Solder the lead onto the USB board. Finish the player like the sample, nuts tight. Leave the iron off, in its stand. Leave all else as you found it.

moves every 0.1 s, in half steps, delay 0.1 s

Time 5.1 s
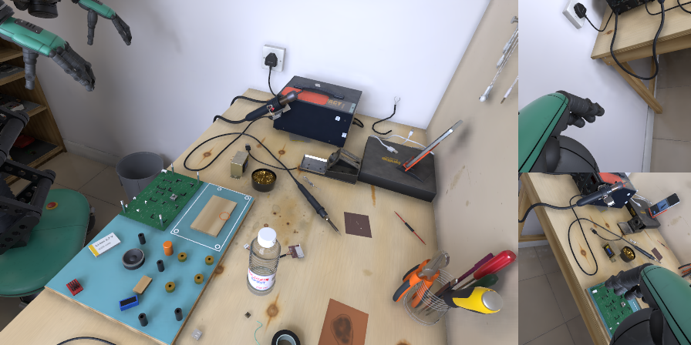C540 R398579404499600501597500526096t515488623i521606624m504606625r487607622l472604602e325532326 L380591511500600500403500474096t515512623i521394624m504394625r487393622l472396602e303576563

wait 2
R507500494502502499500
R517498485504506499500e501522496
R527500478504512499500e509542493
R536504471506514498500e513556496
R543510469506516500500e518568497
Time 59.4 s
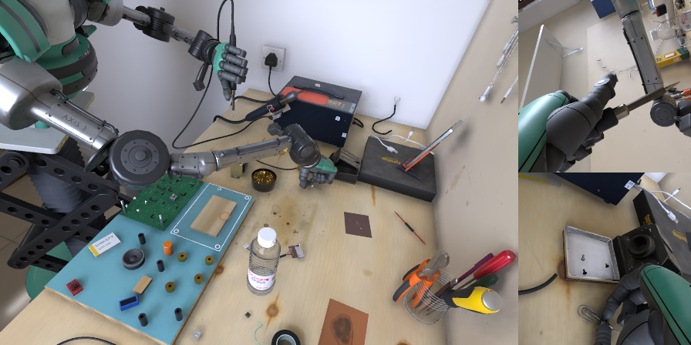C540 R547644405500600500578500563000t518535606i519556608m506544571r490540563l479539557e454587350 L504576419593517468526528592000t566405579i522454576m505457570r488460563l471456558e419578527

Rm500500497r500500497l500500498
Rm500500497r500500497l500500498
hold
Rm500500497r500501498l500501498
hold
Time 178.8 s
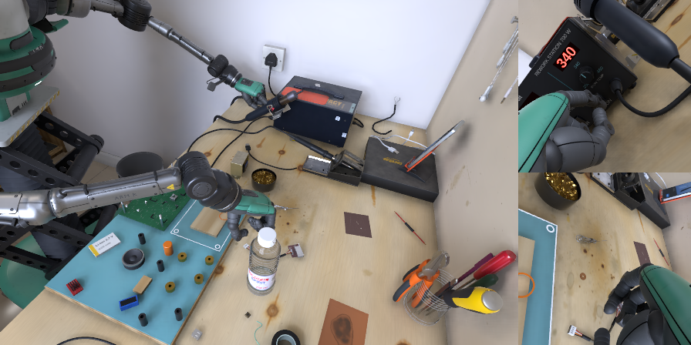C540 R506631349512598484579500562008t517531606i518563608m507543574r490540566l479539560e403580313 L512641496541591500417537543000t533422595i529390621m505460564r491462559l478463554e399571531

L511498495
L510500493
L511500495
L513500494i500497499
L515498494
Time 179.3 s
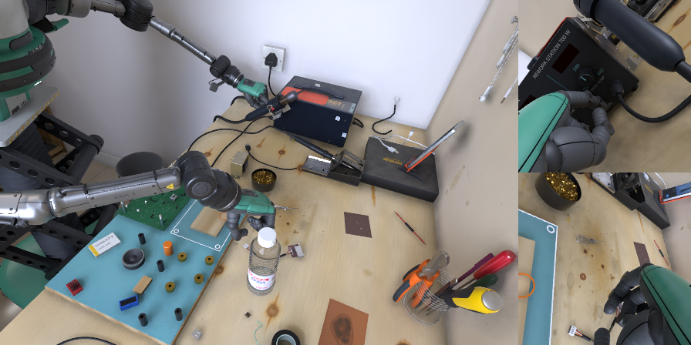C540 R506631349512598484579500562008t517531606i518563608m507543574r490540566l479539560e403580313 L514641495541591500417537542000t533422595i529394623m505460564r491462559l478463554e402570529

L514498492
L514498492i500493498
Li501488496
L505498496i501486495
L499496498i501483494
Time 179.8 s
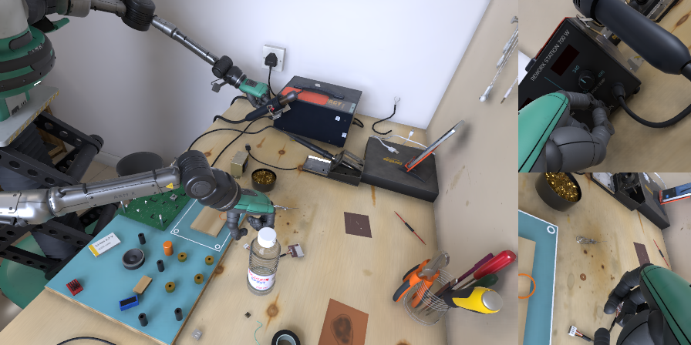C540 R506631349513598484579500562008t517531606i518563608m507543574r490540566l479539560e403580313 L516640494541591500418537543000t533422595i528401625m505460564r491462559l478463554e404570528

L498494499i501483494
L496490499i501484494
L494488500i501483493
L492488500i501485494
L492490502i501485493
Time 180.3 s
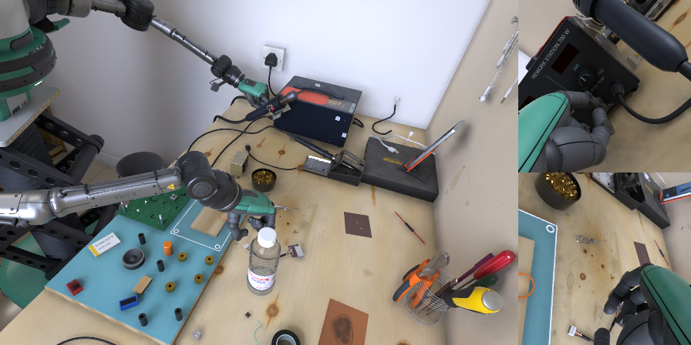C540 R506631349512598484579500562008t517531606i518563608m507543574r490540566l479539560e403580313 L514640495540592500417536543000t533422595i528393622m505460564r491462559l478463554e401570530

L492492502i502486494
L492490502
L492490502
L490490503i501492496
L490494503i500496497
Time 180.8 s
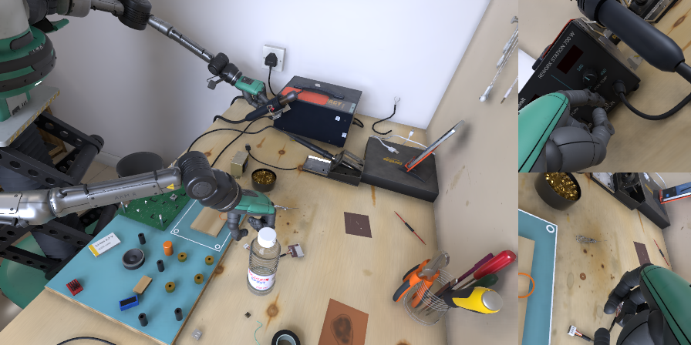C540 R506631349512598484579500562008t517531606i518563608m507543574r490540566l479539560e403580313 L511638496541591500417537543000t533422595i530382618m505460564r491462559l478463554e398570532

L492498502i499505502
L496498501i499509504
Li499508504
Li500506503
hold
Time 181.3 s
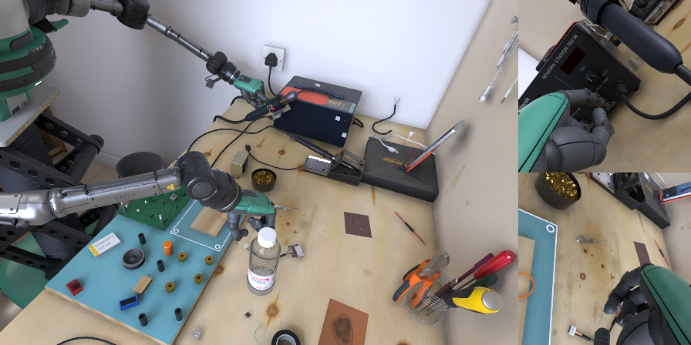C540 R506631349512598484579500562008t517531606i518563608m507543574r490540566l479539560e403580313 L510638496541591500417537542000t533422595i529388620m505460564r491462559l478463554e397570533

hold
R500514494 L487486506
R499530488502498499500 L474468511
R496540487 L463448515
R497538490502498501500 L462432513
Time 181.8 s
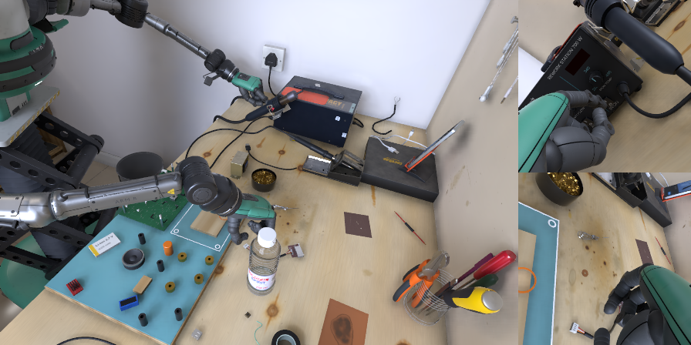C540 R506635348512598484578500562008t517531606i518563608m507543574r490540566l479539560e402582313 L507634498541591500417537542000t533422595i529390622m505460564r491462559l478463554e392568537

R500534494 L469418509
R499528498 L481416505
R499518498 L488428503e485462514
L492448502
L496470501
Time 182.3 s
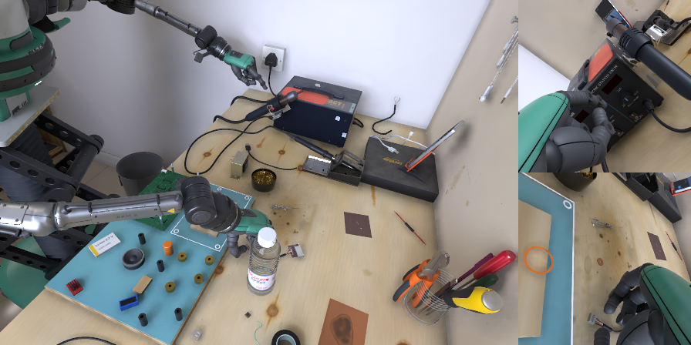C540 R506642346512598485578500563008t517531606i518563608m507543574r490540566l479539560e402583315 L501615500541591500417537542000t533422595i529390622m505460564r491462559l478463554e386559542

hold
L500498500
hold
hold
R500502500
R500504500
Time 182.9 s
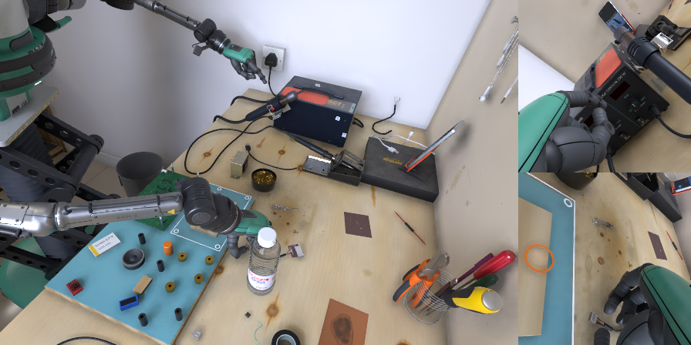C540 R506642346512598485578500563008t517531606i518563608m507543574r490540566l479539560e403583315 L501613500541591500417537542000t533422595i529390622m505460564r491462559l478463554e385558543

R500508500
R500508500
R500508500
R498508501
R498498501
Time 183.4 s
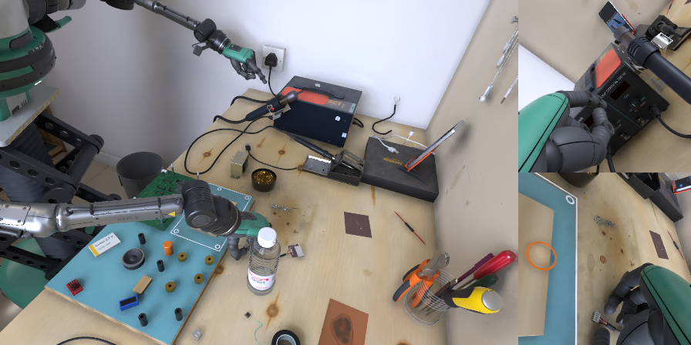C540 R506644346512598485578500563007t517531606i518563607m507543574r490540566l479539560e403584315 L501613500541591500417537542000t533422595i529390622m505460564r491462559l478463554e386558543

R498498501
Ri500501501
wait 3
Rt500504500i500496500
Rt500505500i500495500
hold
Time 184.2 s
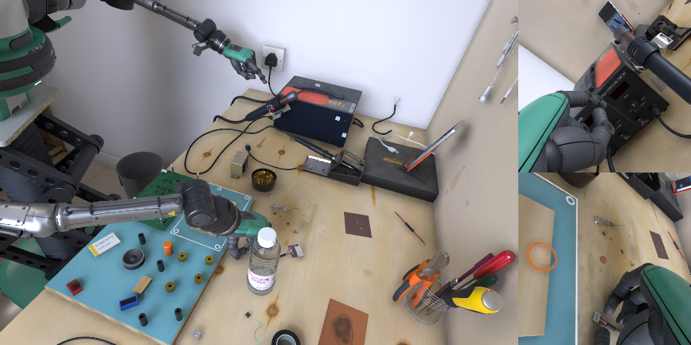C540 R506643347512598485578500563005t517532606i518561608m507543574r490540566l479539560e403584315 L501613500541591500417537542000t533422595i529390622m505460564r491462559l478463554e386558543

Ri500495500
Rt500501500i500495500
Rt500501500i500495500
Rt500502500i500495500
Rt500503500i500496500
